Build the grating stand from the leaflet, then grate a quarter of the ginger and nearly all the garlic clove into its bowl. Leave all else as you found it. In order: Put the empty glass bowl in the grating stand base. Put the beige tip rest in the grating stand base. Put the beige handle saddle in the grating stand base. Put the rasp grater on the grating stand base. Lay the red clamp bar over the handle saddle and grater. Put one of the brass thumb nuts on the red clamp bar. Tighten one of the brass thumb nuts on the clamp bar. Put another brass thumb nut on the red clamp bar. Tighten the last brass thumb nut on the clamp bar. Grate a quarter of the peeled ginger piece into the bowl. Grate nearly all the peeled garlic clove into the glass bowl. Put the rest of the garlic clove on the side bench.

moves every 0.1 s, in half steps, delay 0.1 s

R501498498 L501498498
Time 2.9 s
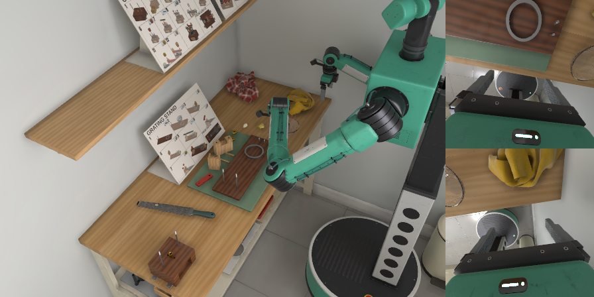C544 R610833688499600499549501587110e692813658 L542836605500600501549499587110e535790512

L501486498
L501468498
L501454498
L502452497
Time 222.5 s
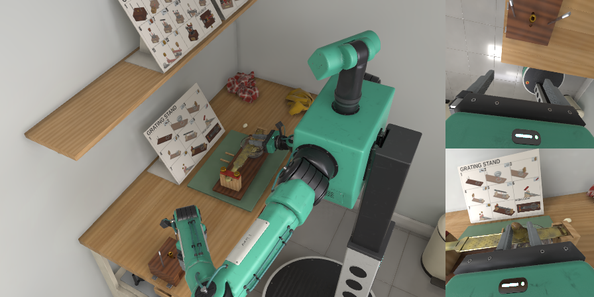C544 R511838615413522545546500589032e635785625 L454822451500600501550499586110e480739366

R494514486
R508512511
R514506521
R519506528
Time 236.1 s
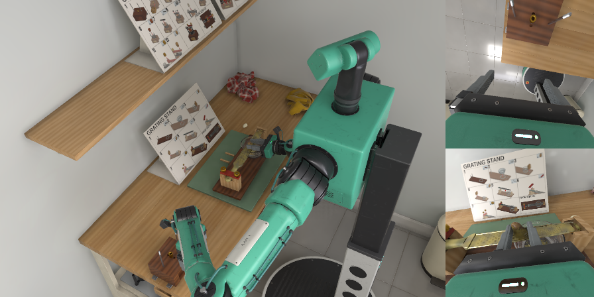C544 R508840609413522545546500589032e633790622 L454822451500600501550499586110e480739366

R517502527
R517502527
R516502529
R516502529
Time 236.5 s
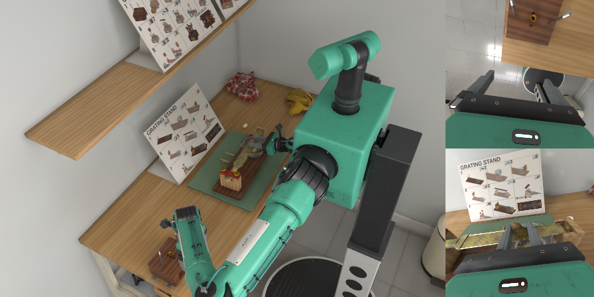C544 R510840614413522544546500589032e635787624 L454822451500600501550499586110e480739366

R517502527
R516502525
R517502527
R517500527e504480514
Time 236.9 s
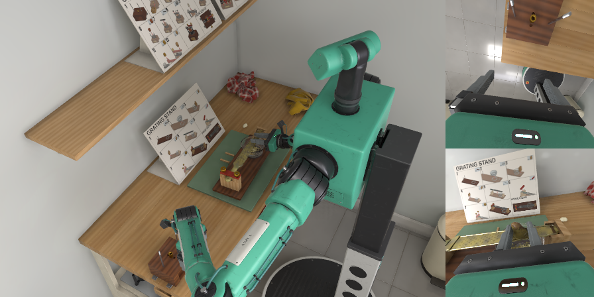C544 R513841619413522544546500589032e637784625 L454822451500600501550499586110e480739366

R515500526
R514500525
R509500516
hold
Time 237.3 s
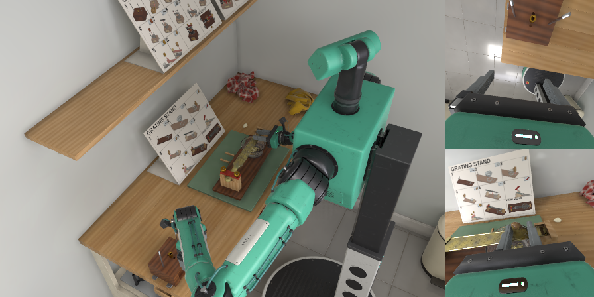C544 R516841625413522545546500589032e639780628 L454822451500600501550499586110e480739366

hold
hold
R503480499
R504458505499504497500
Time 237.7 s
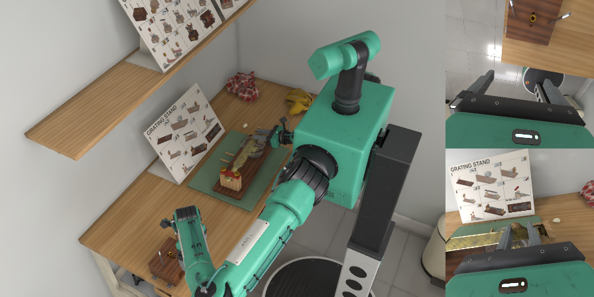C544 R516840625413522545546500589032e639779628 L454822451500600501550499586110e480739366

R507452522492518489500
R510462537486532479500
R515474549479542471500
R518482555473548470500e467490519
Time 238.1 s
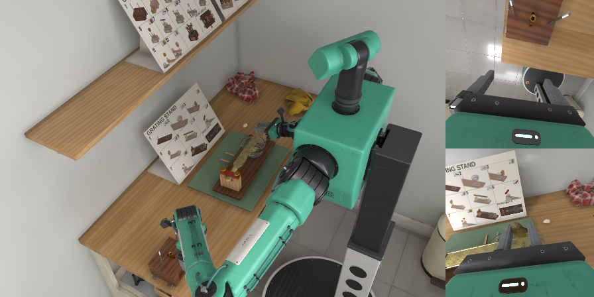C544 R518832631424535555559501581032e639775631 L454822451500600501550499586110e480739366

R520490556470550470500e461496518
R519494553468552471500e457504513
R521498550465552477500
R522502548463552480500
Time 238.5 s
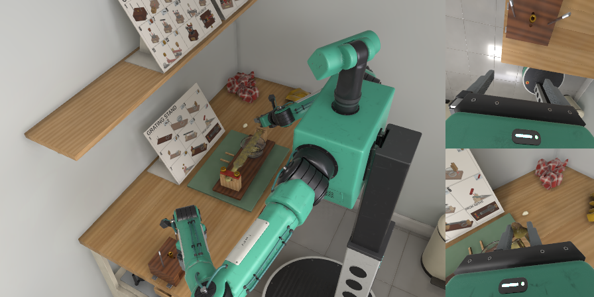C544 R521831641452558566581501558032e633774634 L454822451500600501550499586110e480739366

R520504547461550484500
R518504546460550485500
R518506543458550489500
R517508541458550493500
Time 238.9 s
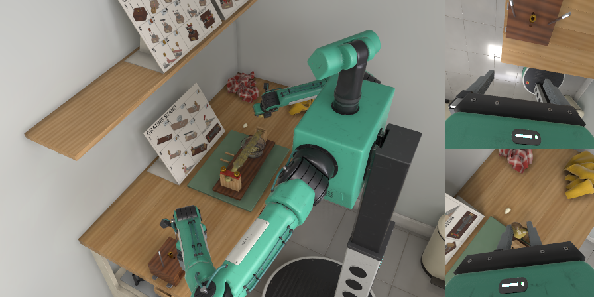C544 R524831651484580558597501525032e625776635 L454822451500600501550499586110e480738366

R515516540458550498500e471508503
R512526536460550503500e473510499
R512542533460550508500
R508554532460550510500
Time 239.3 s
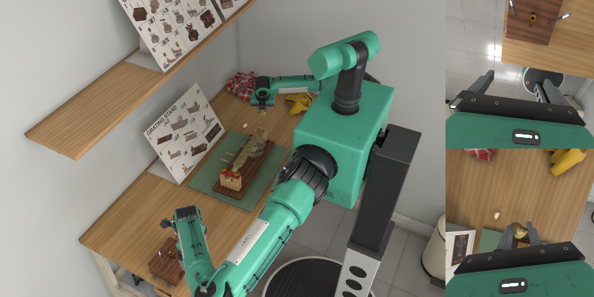C544 R527835660503595532599500488032e619777635 L454822451500600501550499586110e480739366

R507570529461550513500
R504580527463548519500
R502584526466548520500
R500576525471544521500
